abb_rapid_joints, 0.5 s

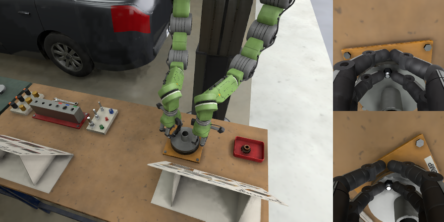R joints -8 7 24 76 129 136 -12, 520 -139 60, 0 0 -100, -85 52 0, 1, tips 19 -11 145, 18 6 144, -18 13 146, -18 -13 146. L joints -23 16 26 59 45 -128 -119, 534 3 61, 0 0 -100, 99 -14 0, 0, tips 18 8 145, 18 -6 144, -18 -13 146, -18 12 146. Torso joints 842. Base. Camera 1067 32 885, -61 -21 -76, -28 96 -4
T_ROB_R: MoveAbsJ [-7.7,7.0,24.2,76.1,128.6,136.3,-12.3], vmax, fine, tool0;
T_ROB_R: g_MoveTo 1.2;
T_ROB_R: Set_thumb [18.5,-10.8,144.6];
T_ROB_R: Set_index [18.4,6.4,144.1];
T_ROB_R: Set_middle [-18.4,12.6,146.5];
T_ROB_R: Set_ring [-18.4,-13.0,146.2];
T_ROB_L: MoveAbsJ [-23.3,16.1,26.3,59.4,45.5,-127.5,-119.4], vmax, fine, tool0;
T_ROB_L: g_MoveTo 0.0;
T_ROB_L: Set_thumb [18.4,7.9,144.8];
T_ROB_L: Set_index [18.4,-6.2,143.8];
T_ROB_L: Set_middle [-18.4,-13.3,145.8];
T_ROB_L: Set_ring [-18.4,11.7,145.8];
Set_torso [842.1];
Set_base [0.0,0.0,0.0];

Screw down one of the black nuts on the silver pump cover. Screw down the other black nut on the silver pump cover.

T_ROB_R: MoveAbsJ [-7.8,7.1,23.6,76.8,128.2,136.9,-6.1], vmax, fine, tool0;
T_ROB_R: g_MoveTo 0.0;
T_ROB_R: Set_thumb [18.5,-5.1,141.2];
T_ROB_R: Set_index [18.4,-1.4,139.7];
T_ROB_R: Set_middle [-18.4,-4.3,138.6];
T_ROB_R: Set_ring [-18.4,2.9,139.2];
T_ROB_L: MoveAbsJ [-23.1,17.0,25.3,59.2,45.3,-127.3,-126.2], vmax, fine, tool0;
T_ROB_L: Set_thumb [18.4,6.1,144.1];
T_ROB_L: Set_index [18.4,-4.2,143.5];
T_ROB_L: Set_middle [-18.4,-6.7,143.8];
T_ROB_L: Set_ring [-18.4,5.8,144.0];
Set_base [0.0,0.1,0.0];
